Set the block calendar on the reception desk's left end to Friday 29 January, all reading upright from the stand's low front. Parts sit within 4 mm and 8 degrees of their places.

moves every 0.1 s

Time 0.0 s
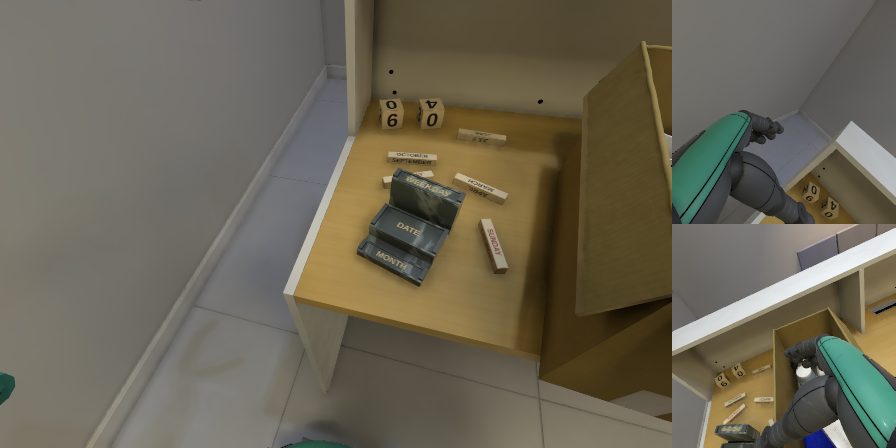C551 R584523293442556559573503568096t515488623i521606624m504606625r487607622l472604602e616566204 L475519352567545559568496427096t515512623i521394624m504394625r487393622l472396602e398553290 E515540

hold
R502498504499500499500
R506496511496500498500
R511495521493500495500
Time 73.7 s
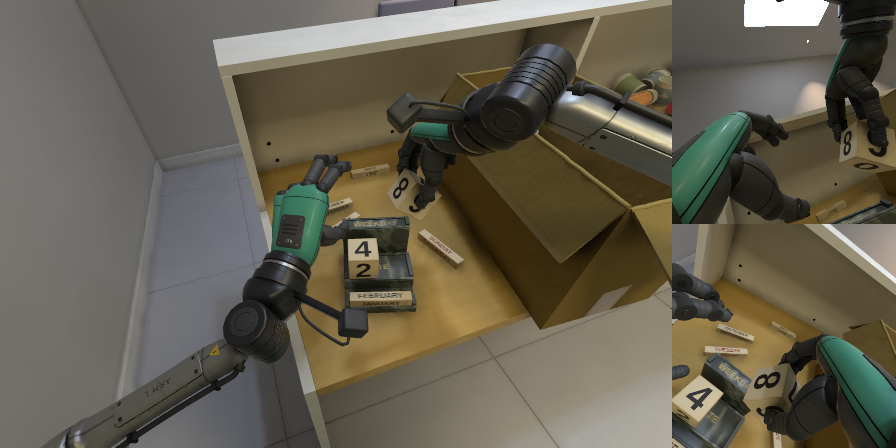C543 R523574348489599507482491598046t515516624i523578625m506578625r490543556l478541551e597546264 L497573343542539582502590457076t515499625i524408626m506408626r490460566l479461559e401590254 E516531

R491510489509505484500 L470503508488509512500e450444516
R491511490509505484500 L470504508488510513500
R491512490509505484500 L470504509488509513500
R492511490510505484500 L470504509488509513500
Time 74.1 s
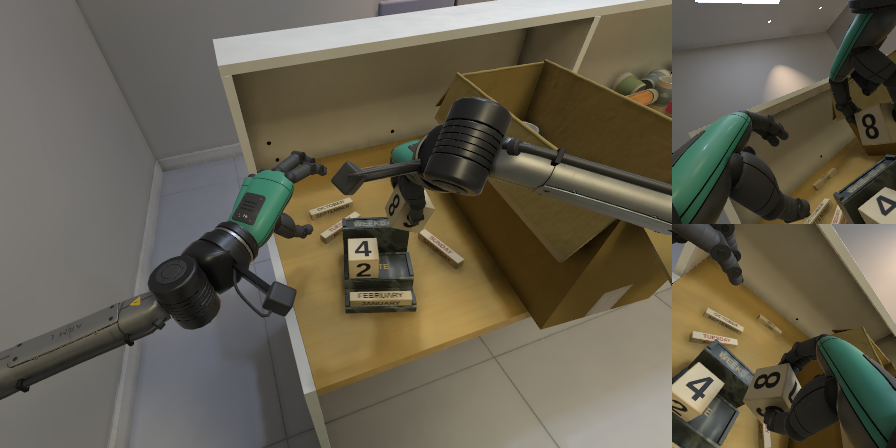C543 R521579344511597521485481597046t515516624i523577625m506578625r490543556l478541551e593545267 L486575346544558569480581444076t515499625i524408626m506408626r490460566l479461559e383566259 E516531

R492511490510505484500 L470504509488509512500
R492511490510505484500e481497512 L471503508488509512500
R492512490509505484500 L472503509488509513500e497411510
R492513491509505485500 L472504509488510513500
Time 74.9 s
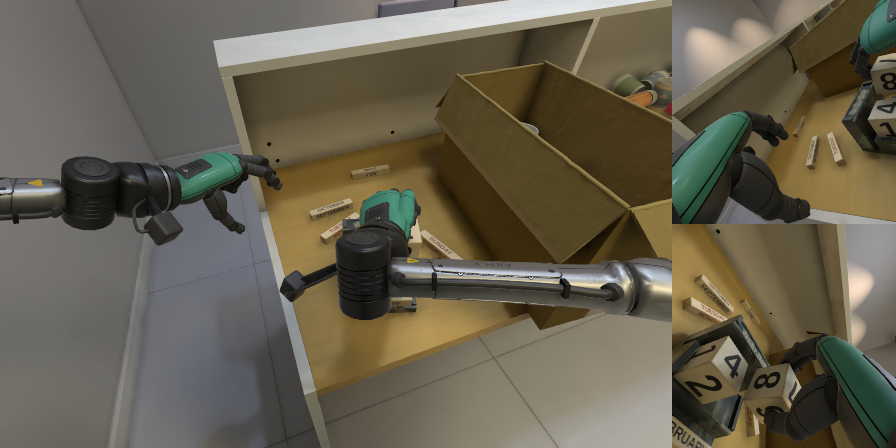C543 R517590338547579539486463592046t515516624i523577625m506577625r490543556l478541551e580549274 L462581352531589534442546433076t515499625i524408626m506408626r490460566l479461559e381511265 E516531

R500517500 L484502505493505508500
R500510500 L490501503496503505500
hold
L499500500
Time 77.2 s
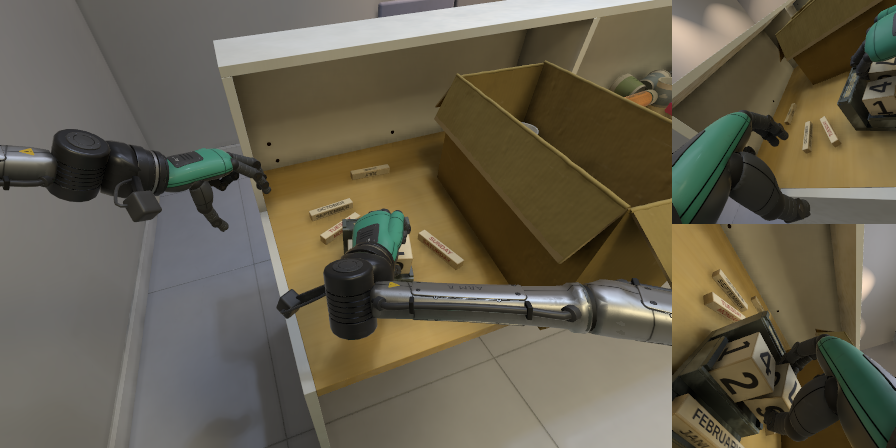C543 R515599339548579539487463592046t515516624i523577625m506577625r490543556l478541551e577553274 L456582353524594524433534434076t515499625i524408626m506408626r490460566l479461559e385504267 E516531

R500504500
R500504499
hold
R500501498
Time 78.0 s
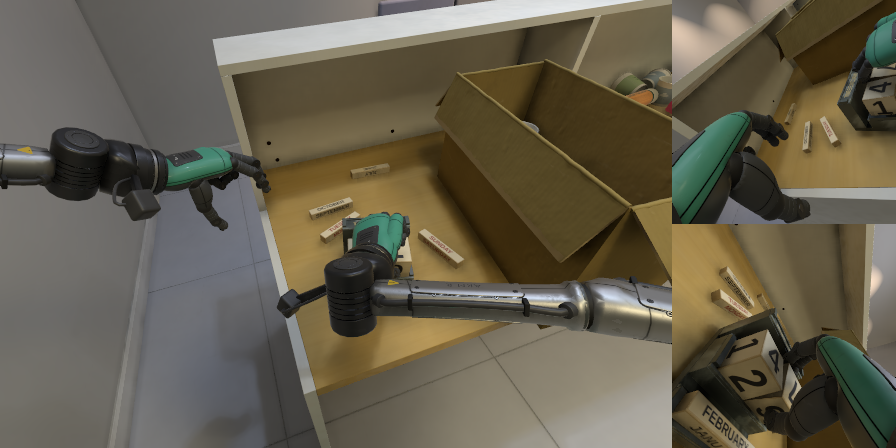C543 R515601339548580536487466593046t515516624i523578625m506577625r490543556l478541551e576553274 L456582353524594524433534434076t515499625i524408626m506408626r490460566l479461559e385504267 E516531

hold
Rt500510498i500494499m500495499
Rt501500500i500499500m500499500
Rt500499500i500501500m500501500
Rt500499500i500502500m500502500
Rt500499500i500502500m500502500
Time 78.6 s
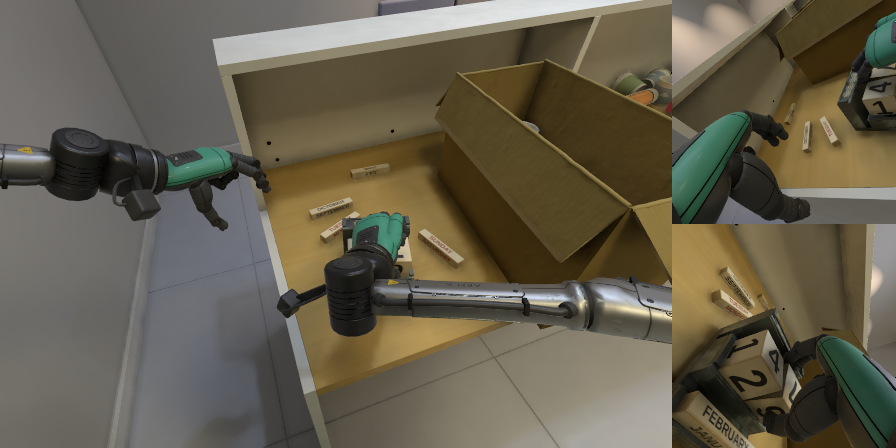C543 R515601339548580536487466593050t515514624i523579625m506579625r490543556l478541551e576553274 L456582353524594524433534434076t515499625i524408626m506408626r490460566l479461559e385504267 E516531

Rt500498500i500503500m500503500
Rt500497500i500504500m500503500
hold
Ri500501500m500501500
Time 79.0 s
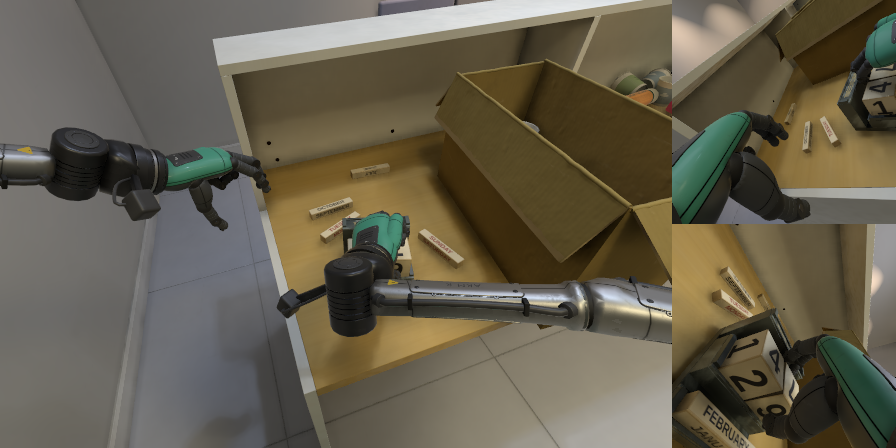C543 R514601339548580536487466593057t515511624i523583625m506583625r490543556l478541551e576553274 L456582353524594524433534434076t515499625i524408626m506408626r490460566l479461559e385504267 E516531

hold
hold
hold
R500498499
R499497499
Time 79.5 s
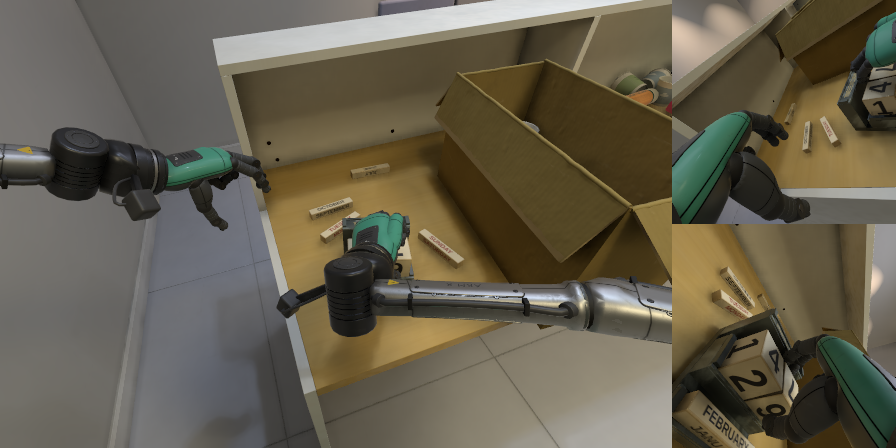C543 R514601339548580536487466593057t515511624i523583625m506583625r490543556l478541551e576553274 L456582353524594524433534434076t515499625i524408626m506408626r490460566l479461559e385504267 E516531

R497494498
R494491497
R491485496
R488480495
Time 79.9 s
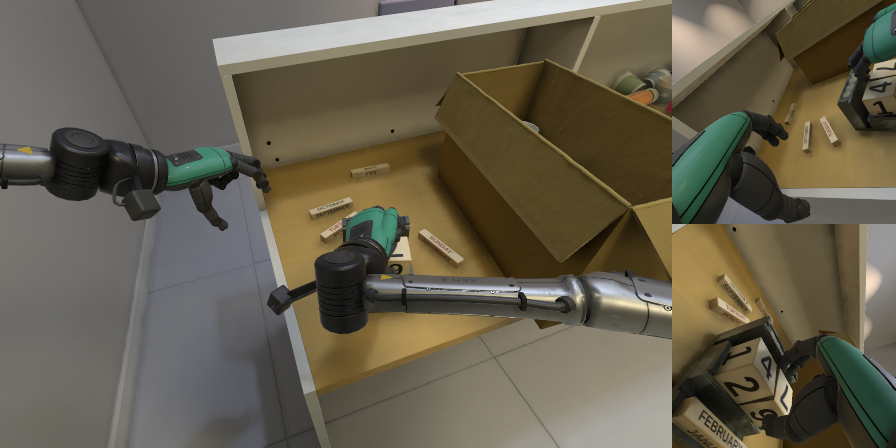C543 R512597337548580536487466593057t515511624i523583625m506583625r490543556l478541551e575552275 L456582353524594524433534434076t515499625i524408626m506408626r490460566l479461559e385504267 E516531

R488479494
R490483495r500499502l501498502
R494490497r500498506l500498505
Rr500498504l500499504
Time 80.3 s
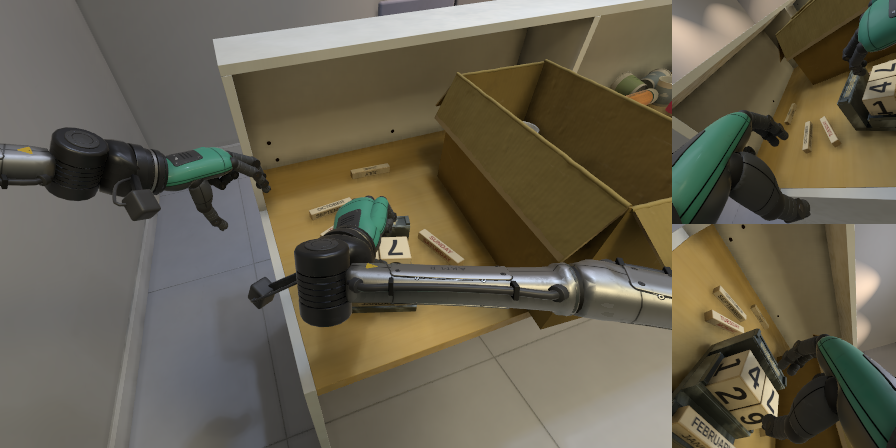C543 R508591336548580536487466593057t515511624i523583625m506583625r490542560l478539554e573550276 L456582353524594524433534434076t515499625i524408626m506408626r490460566l479461559e385504267 E516531

Rr500497504l500501504
R500499500r500498504l501500504
Rl501499504
Lt500498500i500501500m500502500
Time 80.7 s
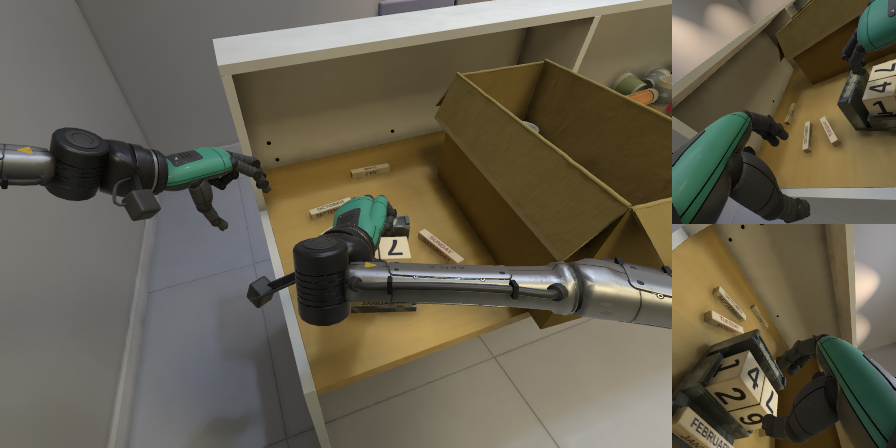C543 R508591336548580536487466593057t515511624i523583625m506583625r490539564l479539559e572550276 L456582353524594524433534434076t515499625i524408626m506408626r490460566l479461559e385504267 E516531

R503495499500500501500r500501502e504495500 L503500497502499498500t500492500i500506500m500508500
R507490498500499502500e509492498 L506500493504498496500t500489500i500510500m500511500
R512482497499498503500 L512501487507496492500t500489500i500510500m500512500
R516475496499497505500 L518501483510495490500t500490500i500510500m500512500
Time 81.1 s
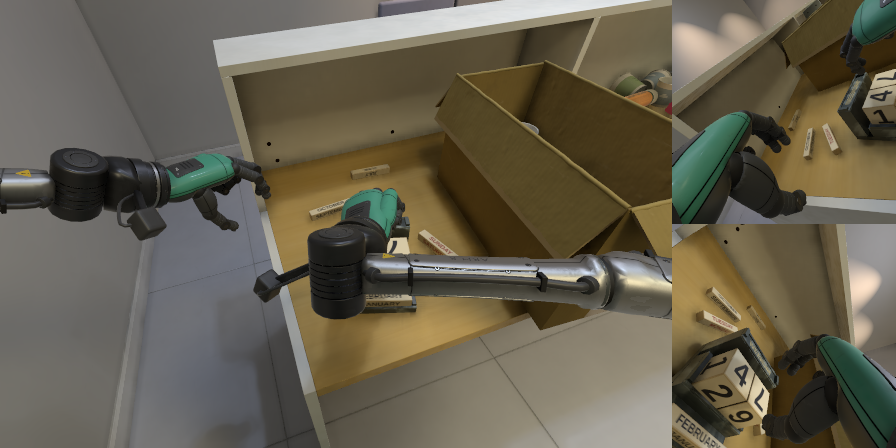C543 R512586335545582536486466593057t515511624i523583625m506583625r490540566l479539559e576548275 L459582350530590531439543434053t515487625i524418626m506420626r490460566l479461559e381509264 E516531

R520470496499497506500 L524502480511493488500t500491500i500510500m500506500
R521468495499496506500 L529501481512492487500t500498500i500505500m500504500
R521468495499496506500 L537501483511491487500t500497500i500504500
R522468495499496507500e529486484 L543501487510490488500t500499499i500503499m500503499
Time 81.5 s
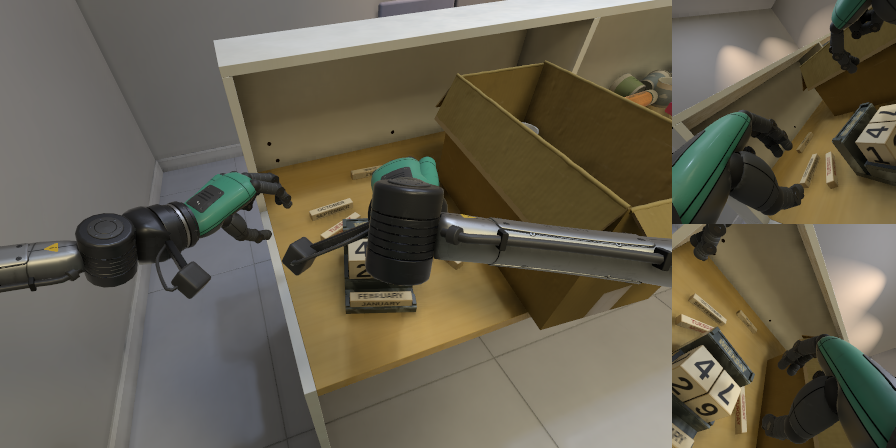C543 R519574334536586537484466593057t515511624i523583625m506583625r490540566l479539559e588544270 L473582344540578549455563436041t515482625i524426626m506426626r490460566l479461559e375530260 E516531

R522468496499497507500 L546502494507489491500t500492499i499506499m500505499r500499498l500500499
R522468496499497506500 L549502501504488494500t500499500i500501500m500501500r500499500l500500501
R521468495498496506500 L551502510499489499500i500498500m500499500
R521468495498496506500 L551502518495491504500r500500501
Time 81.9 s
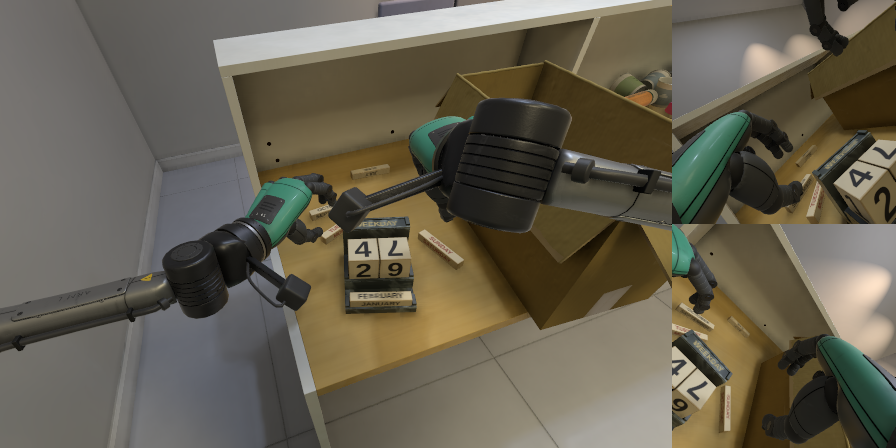C543 R527563332527589537483467593057t515511624i523583625m506583625r490540566l479539559e599539263 L490582345538573557469568434036t515479624i524428625m506428625r490459566l479461560e384558270 E516531

R522468496499496507500 L550501524491494509500t500501500
R522468496499496507500 L546502527489497512500m500499500
R522468495499496507500e520489478 L541502529488500514500
R521468495499496506500e518488479 L535503529487501514500
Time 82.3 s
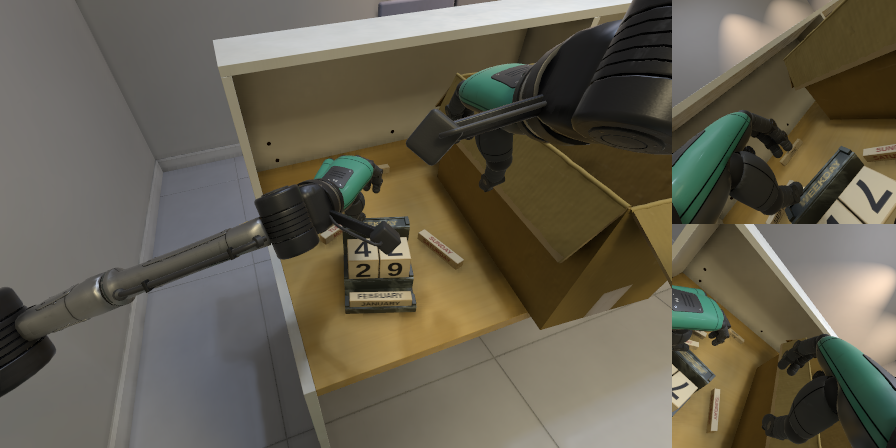C543 R535551330517592537481467592057t515511624i523583625m506583625r490540566l479539559e607536255 L508584354523585548463553424038t515480624i524427625m506427625r490459566l479461560e406571287 E516531

R521468495499497506500 L531503527487503514500
R521468495499497507500 L528504526487504514500
R521468495499496507500 L526505525488505513500
R522468495499496507500 L524507523488506512500e541481521
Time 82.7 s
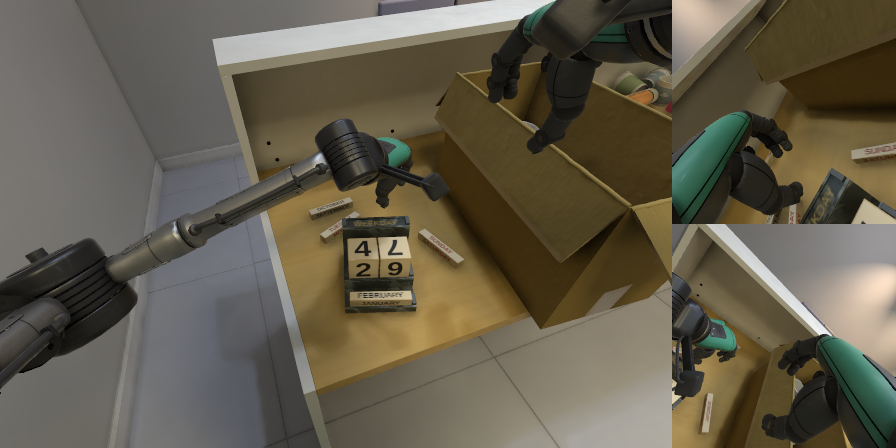C543 R544536328505593536479466592057t515511624i523583625m506583625r490540566l479539559e613532247 L521586364505596529448527419038t515480624i524427625m506427625r490459566l479461560e425567299 E516531

R522468495499496506500 L523508520487507512500
R521468495499496506500 L522509518487508511500
R520470496499496506500 L521512514487510509500
R519472496499497506500 L521514511488511507500
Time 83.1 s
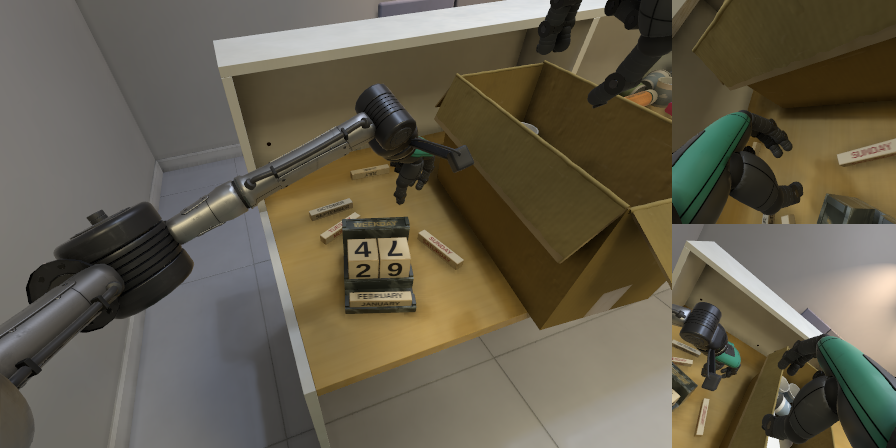C543 R552525327496594534477466591057t515511624i523583625m506583625r490540566l479539559e617530241 L530591370493599511435504424038t515480624i524427625m506427625r490459566l479461560e442560305 E516531

R514478497499498505500 L520517505489513504500
R510485497499498503500 L520520497490514501500
R505492499 L518522488492514497500
R501497499 L516522482494514495500
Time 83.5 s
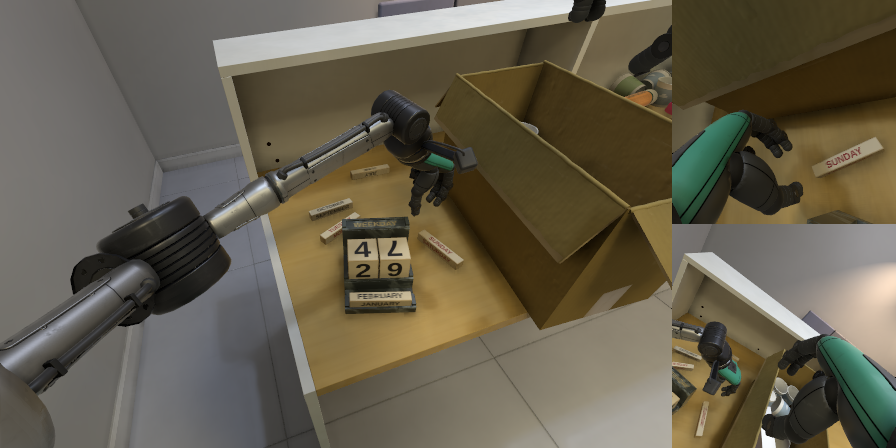C543 R555519326491594533476466591057t515511624i523583625m506583625r490540566l479539559e617529239 L537598368492600500423494436038t515480624i524427625m506427625r490459566l479461560e453559305 E516531

L510518482497511495500
L507512486499507495500
L503506492
L501502497500501498500
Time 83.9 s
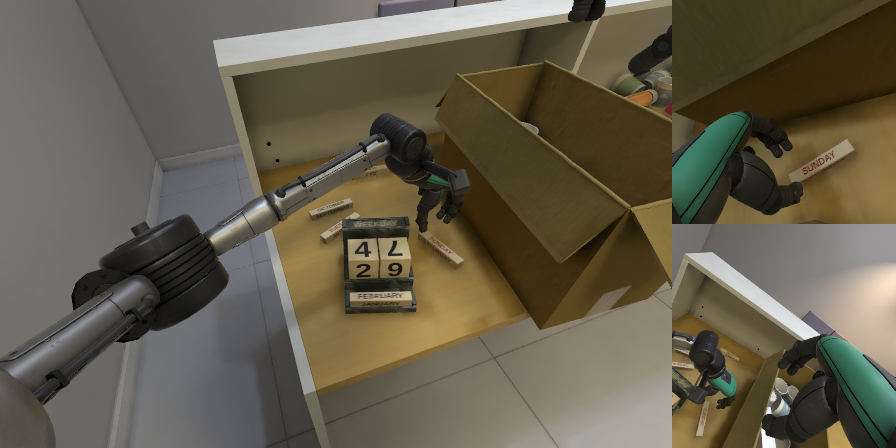C543 R555519326492594533476466591057t515511624i523583625m506583625r490540566l479539559e618529239 L541604362498600498416497446038t515480624i524427625m506427625r490459566l479461560e452563304 E516531

hold
L499500501500500500500
hold
hold
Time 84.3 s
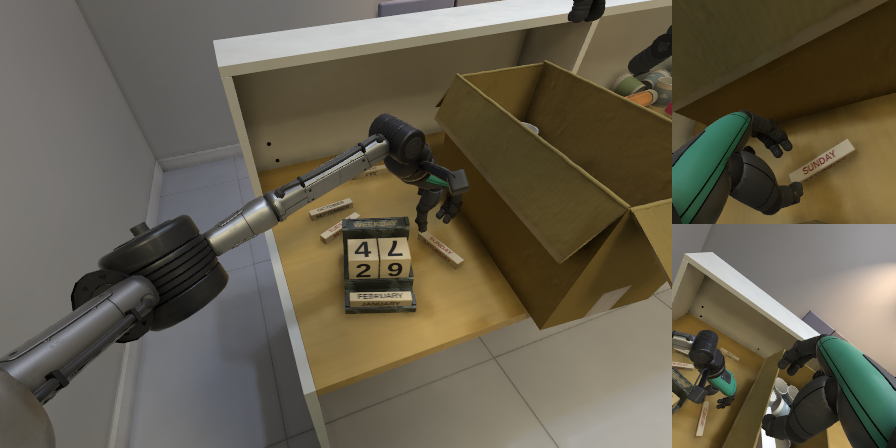C543 R555519326492594533476466591057t515511624i523583625m506583625r490540566l479539559e618529239 L541604362498600498416497446038t515480624i524427625m506427625r490459566l479461560e451564304 E516531

L500505499
L499512499
L499520498500500501500
L499523499
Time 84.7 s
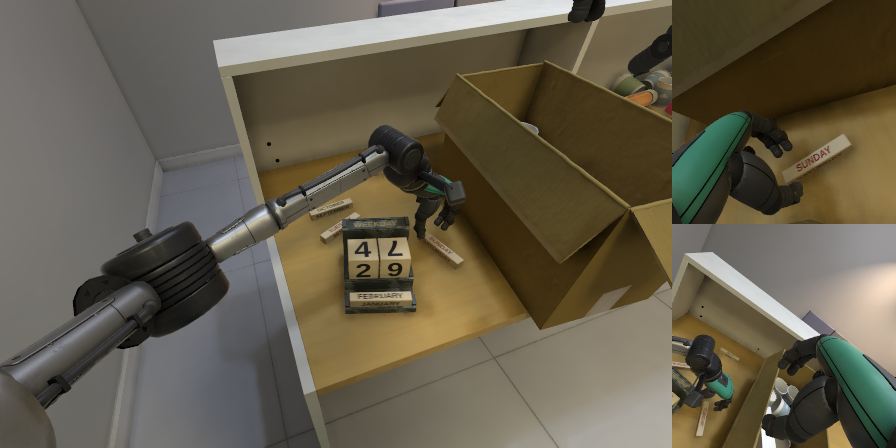C543 R555519326492594533476466591057t515511624i523583625m506583625r490540566l479539559e618529239 L541608362498600498416497446038t515480624i524427625m506427625r490459566l479461560e451565303 E516531

L499521499
L499516499
L500508499
hold
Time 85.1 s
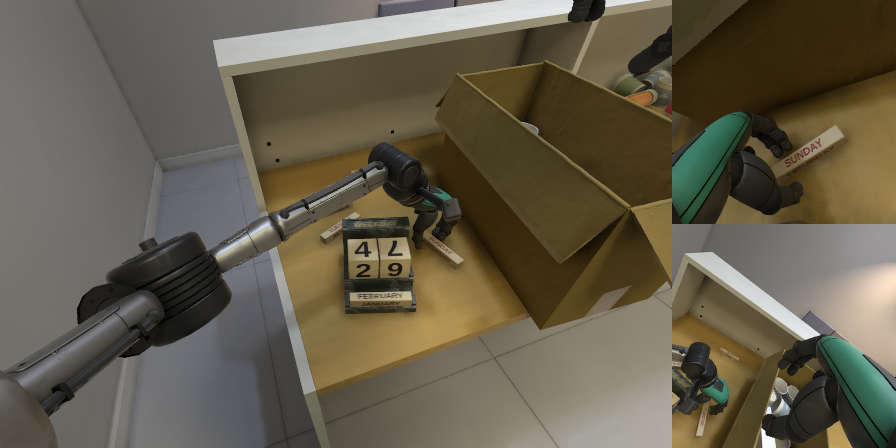C543 R555519326492594533476466591057t515511624i523583625m506583625r490540566l479539559e618529239 L540615362497600498416497446038t515480624i524427625m506427625r490459566l479461560e452568302 E516531

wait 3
L500500500t500497500i500502500m500503500
Lt500495500i500504500m500505500
Li500504500
Lt500496500i500504500m500505500
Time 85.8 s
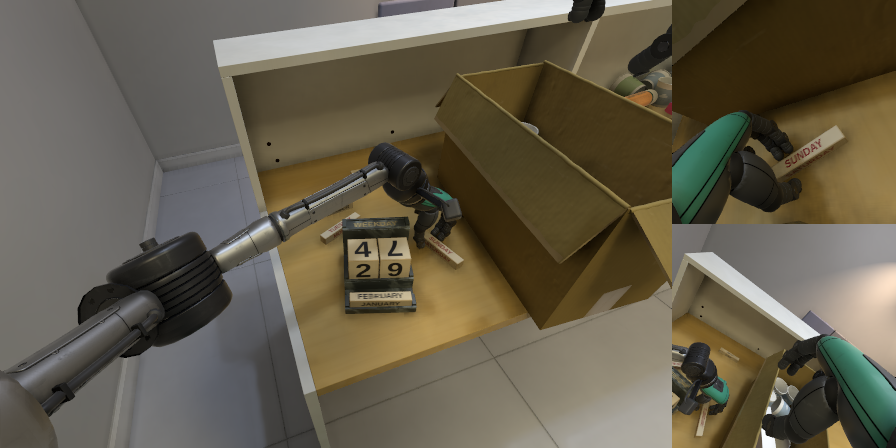C543 R555519326492594533476466591057t515511624i523583625m506583625r490540566l479539559e618529239 L540615362497600498416497446029t515475624i524430625m506431625r490459566l479461560e452568302 E516531

Lt500496500i500504500m500505500
Lt500496500i500504500m500505500
Lt500496500i500504500m500505500
Lt500496500i500504500m500505500
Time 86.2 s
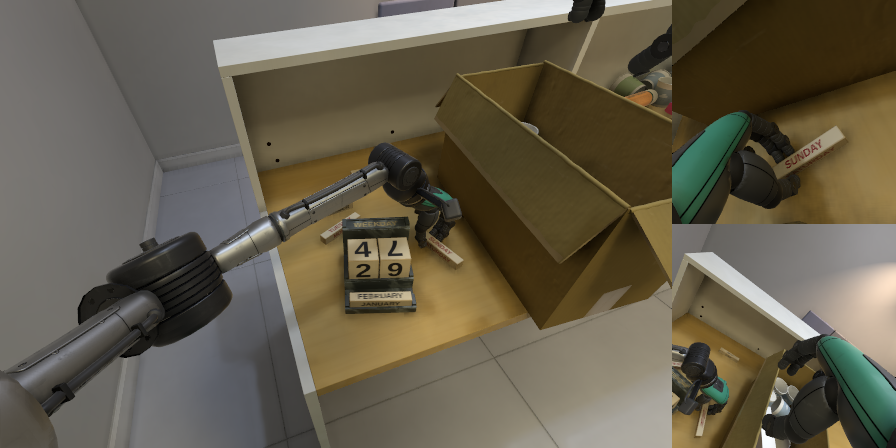C543 R555519326492594533476466591057t515511624i523583625m506583625r490540566l479539559e618529239 L540615362497600498416497446021t515471624i524435625m506437625r490459566l479461560e452568302 E516531

Lt500496500i500504500m500505500
Lt500496500i500504500m500505500
Lt500501500i500504500m500500499
Li500505500m500499499
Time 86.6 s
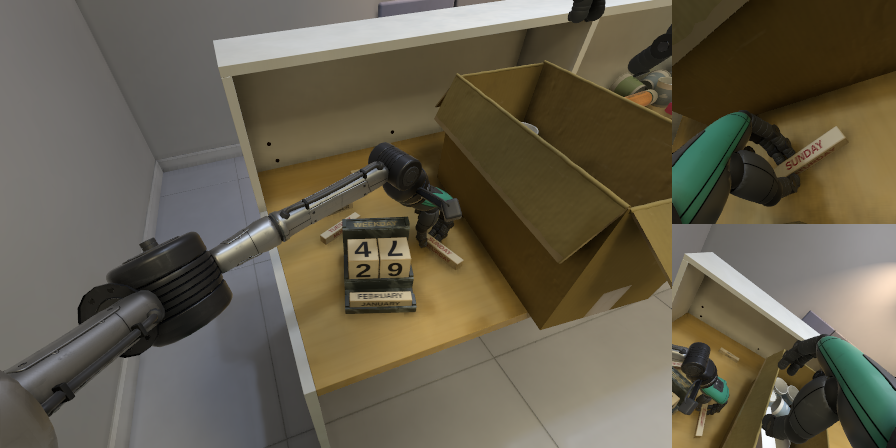C543 R555519326492594533476466591057t515511624i523583625m506583625r490540566l479539559e618529239 L540615362497600498416497446016t515471625i524439626m506439625r490459566l479461560e452568302 E516531

Lt500494499i500501500m500503499
Lt501485496i499503498m500507498r500500498l500500498
Lt502478493i498506497m499510496r500500497
Lt502478492i498509496m499511495l501500497
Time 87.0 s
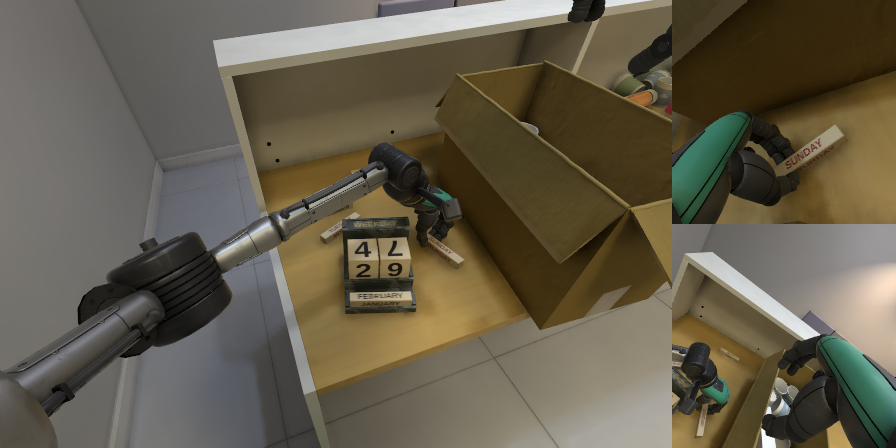C543 R555519326492594533476466591057t515511624i523583625m506583625r490540566l479539559e618529239 L540615362497600498416497446013t516468624i523439625m506440625r490459564l478460558e452568302 E516531

L500499500t501480493r500500497
L500495500r500500497l501499498
L500489500l501500498
L500479500i499509497r500500497l500500498
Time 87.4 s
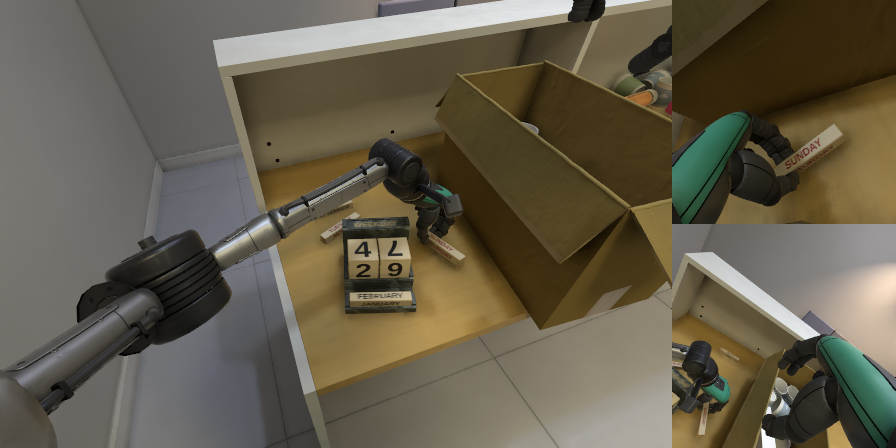C543 R555519326492594533476466591057t515511624i523583625m506583625r490540566l479539559e618529239 L541612362497600498416497446013t516468624i523440625m506441625r490459561l479460555e452567302 E516531

L500473500e497488506
L500474500r500499497l500500498
L499481500
L500489500r500499498l500499498
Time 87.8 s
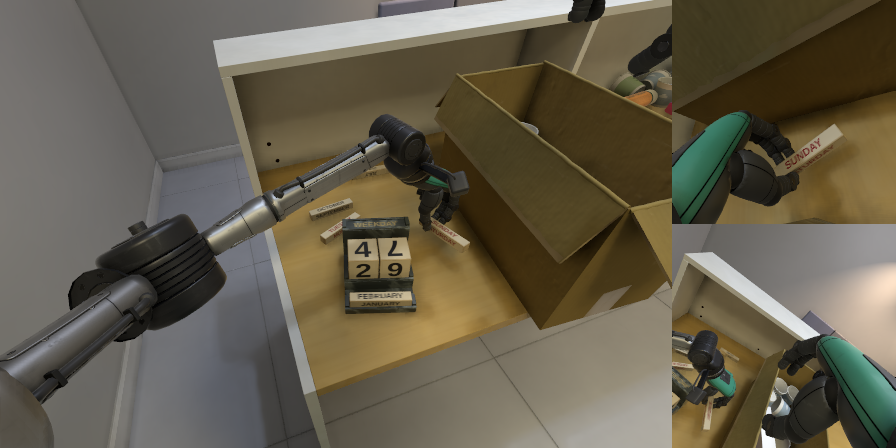C543 R555519326492594533476466591057t515511624i523583625m506583625r490540566l479539559e618529239 L540603362497600498416497446013t516468624i523440625m506440625r490459558l479460553e451563304 E516531

L500495500
L500499499499500500500
Lm500511495r500499499l500499499
L500500500
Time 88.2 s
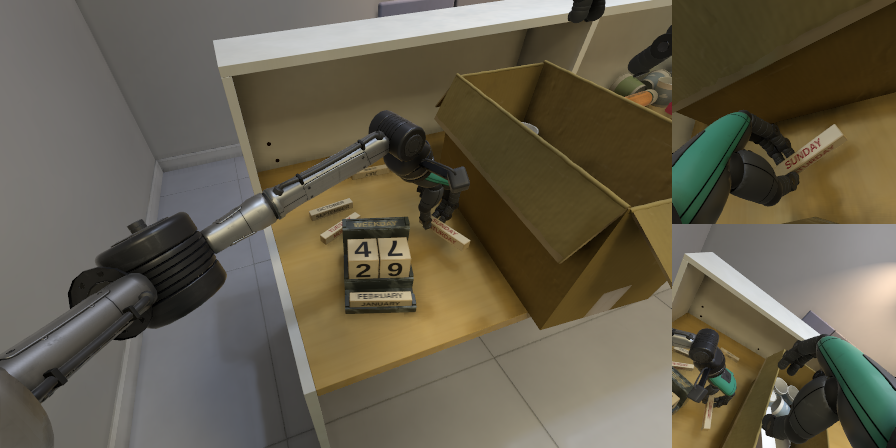C543 R555519326492594533476466591057t515511624i523583625m506583625r490540566l479539559e618529239 L540603362497600498416496446013t516468624i523440625m506440625r490458557l478459552e451563304 E516531

hold
hold
Rt500505500i500495500m500495500 L497496500499498500500
L494491500496496499500
Rt500505500i500495500m500495500 L489484500493492498500
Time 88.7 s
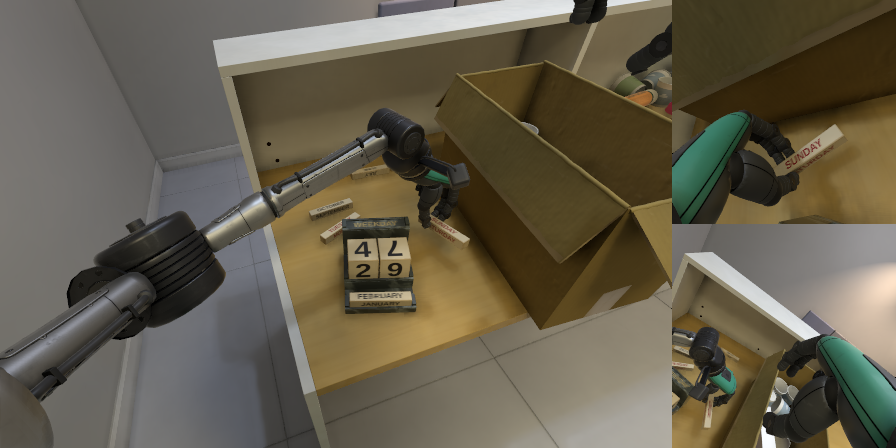C543 R555519326492594533476466591050t515514624i523579626m506580626r490540566l479539559e617529239 L539602362498600495418495444013t516468624i524440625m507440625r490458556l478458551e450562304 E516531

R499500500501500500500t500503500i500499500 L485479500490489498500
R495504502503500499500t501510499i500496499m500495499r500500498l500501498 L482476500488487498500
R489510504505500497500t500501500i500498500m500498500r500500501l500501500 L481476500487486498500
R480519508509501494500t500498500i501500500m500501500r500500501l500500501 L481477500486486498500
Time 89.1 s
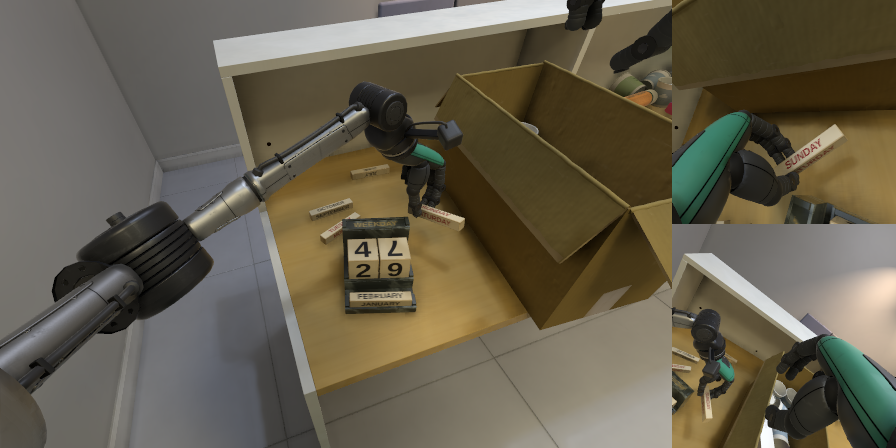C543 R553521327493593536475463590039t516521624i523576625m506575625r490540565l479540558e617530239 L533593361503598480428488432013t516468624i524440625m507440625r490458556l478458551e447560305 E516531

R472527511513501492500i500501500m500502500 L480477500486486498500
R466532512516501491500e495513511 L480479500487486498500
R464534513517500490500e492514515 L480480499487486498500
R464534513517500489500 L480482500486486498500
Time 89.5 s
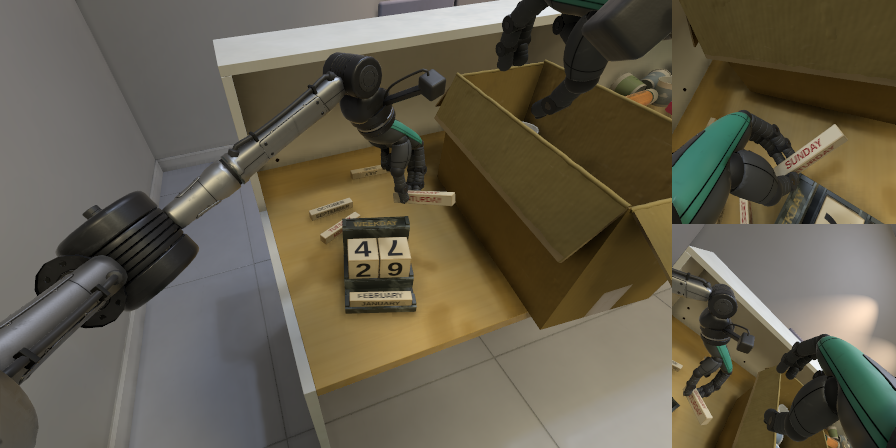C543 R543531331502586552472451583045t515517624i523577625m506577625r490540566l479539560e615535244 L526585361510594466440478423013t516468624i524440625m507440625r490458556l478458551e443558306 E516531

R464535514517501489500 L481482500486486498500
R464535514517501490500 L481484500487486498500
R465535514517501490500 L481484500487486498500
R468534515517500490500 L482486500486487498500
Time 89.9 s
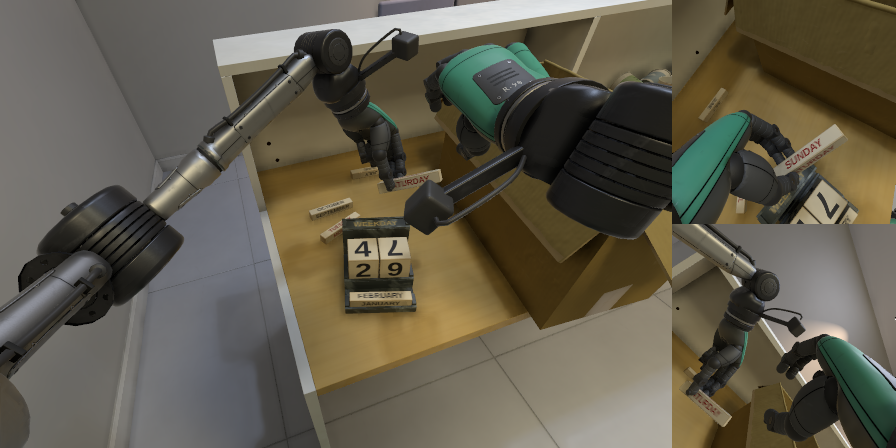C543 R529544337514570570465438570045t515517624i523577625m506577625r490540566l479539560e608545253 L519578360521585452455465418013t516468624i524440625m507440625r490458556l478458551e440556307 E516531

R471533516515500491500e477524518 L482488500486487497500
R481529518511500493500e482518513 L483490500487488496500
R491523519508500495500e487513508 L485492500488489496500
R499517517e494509503 L488495501490491497500t500481493m499512494r499499499
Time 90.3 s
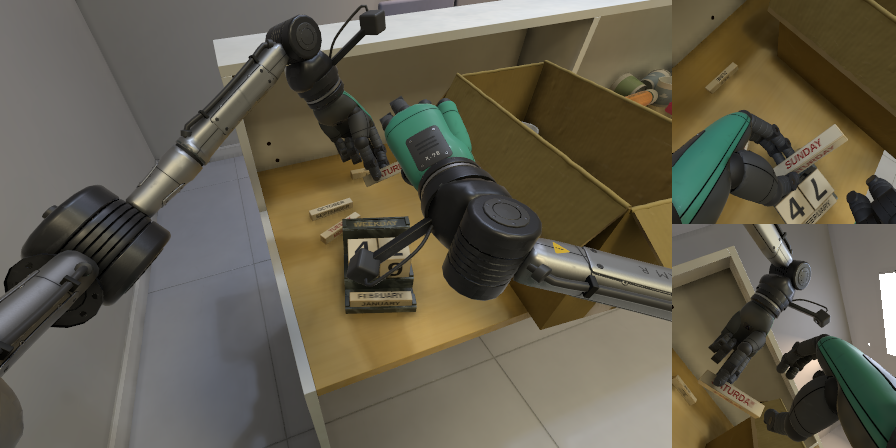C543 R519556344521555581458430558045t515517624i523577625m506577625r490540566l479539560e600553259 L513573360534574442467452419013t516468624i524440625m507440625r490458556l478458551e436556306 E516531

R503509512 L493497500493494498500
R503504506 L496499500
hold
hold
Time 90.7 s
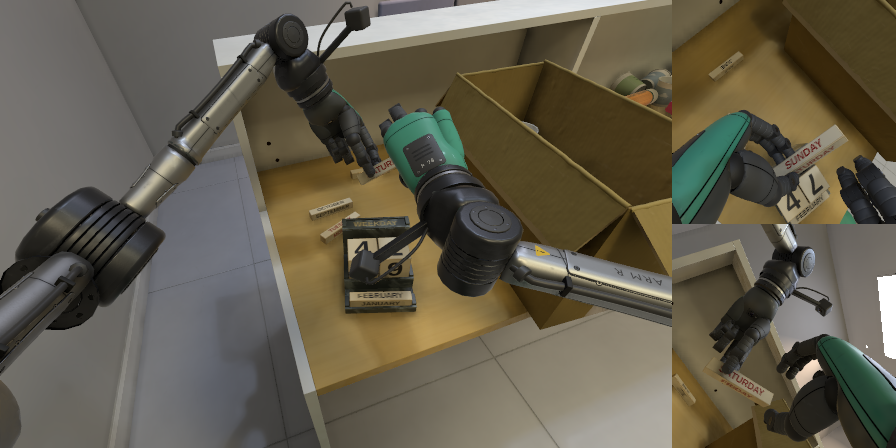C543 R520559349521552583457429556045t515517624i523577625m506577625r490540566l479539560e599554259 L510572360540568439472446421013t516468624i523440625m507441625r490457556l478458551e435556306 E516531

hold
R498503504t500503500i500498500m500498500
R496507508t500505500i500496500m500495500
R496512514t500505500
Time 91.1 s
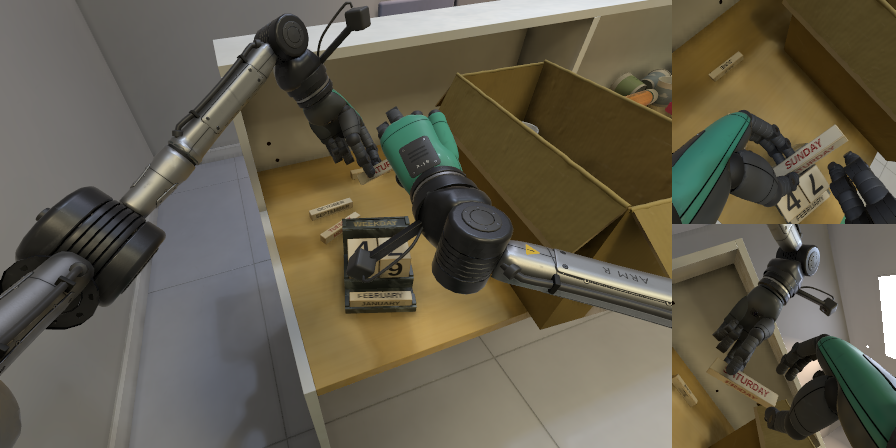C543 R519561350521552582457429556041t515519624i523575625m506575625r490540566l479539560e598555260 L510572360540568439472446421013t516468624i523440625m507441625r490457556l478458551e435556306 E516531

R498514517499500500500t500504500i500496500m500495500
R500512516t500504500i500496500m500495500
R502508512m500495500
R502504506t500503500i500496500m500495500 L500499499
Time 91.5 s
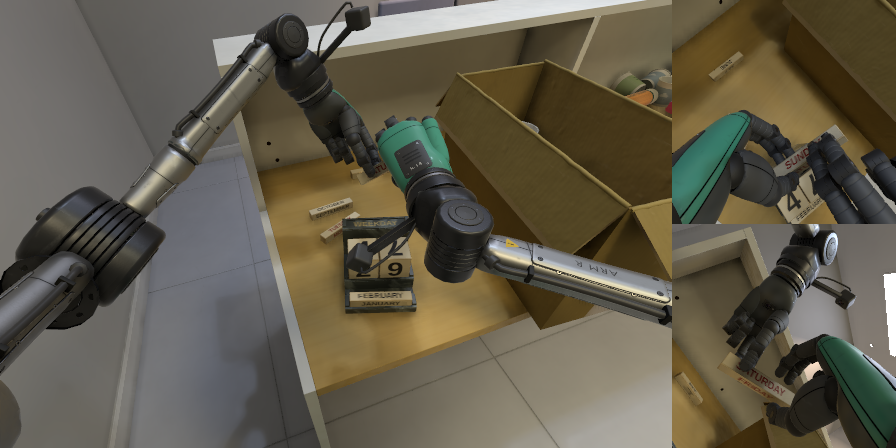C543 R519566356521553582457430557030t515524624i523570625m506568625r490540566l479539560e596557261 L510572360540568439472446421013t516468624i523440625m507441625r490457556l478458551e435556306 E516531

Rt500504500i500496500m500495500
Rm500495500
Rt500504500i500496500m500495500
Rt500504500i500496500m500495500
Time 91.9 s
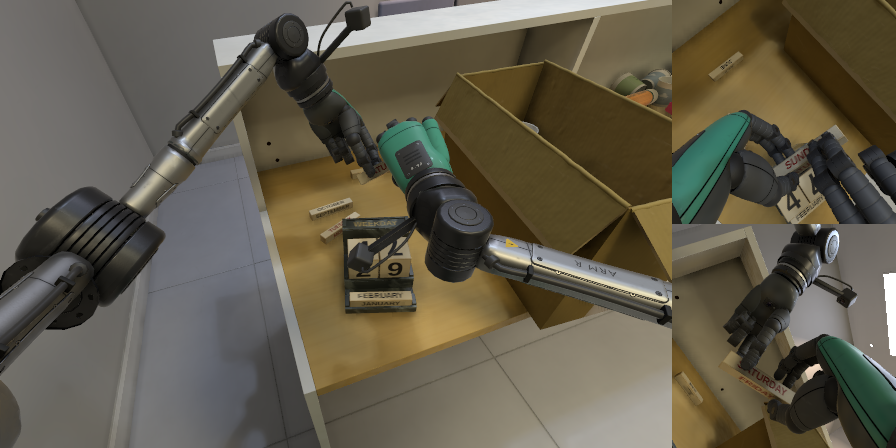C543 R519566357521553582457430557021t515528624i523566625m506562625r490540566l479539560e596557261 L510572360540568439472446421013t516468624i523440625m507441625r490457556l478458551e435556306 E516531

Rt500504500m500495500
Rt499504500i500496500m500495500
Rt499499500m500500499
Ri500496500m500501499
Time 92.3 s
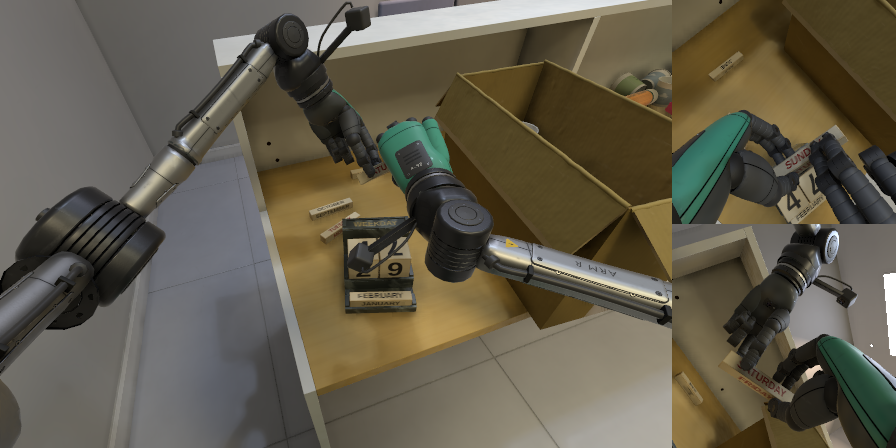C543 R519566357521553582457430557017t515529625i523561625m507560625r490540566l479539560e596557261 L510572360540568439472446421013t516468624i523440625m507441625r490457556l478458551e435556306 E516531

Ri500496500
Rt500505499i500499500m500498500
Rt501513497i499496498m499494498r500500498l500500498
Rt502520494i499493497m499491497r500500497l501500497
